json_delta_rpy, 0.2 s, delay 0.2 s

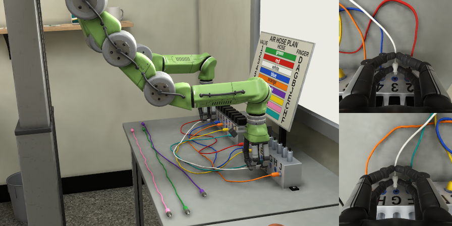R 581 -275 847, 0 0 -100, 1 100 0, 0, tips 18 -7 144, 18 6 143, -18 11 145, -18 -12 145. L 586 269 847, 0 0 -100, 1 100 0, 0, tips 19 7 144, 18 -6 143, -18 -11 145, -18 11 145. Base. Camera 26 -1530 1429, 20 94 -28, 97 -22 -4

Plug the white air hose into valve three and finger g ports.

{"right": {"position": {"x": 2.0, "y": 1.2, "z": 0.0}}, "left": {"position": {"x": 2.5, "y": -0.7, "z": -1.0}}}
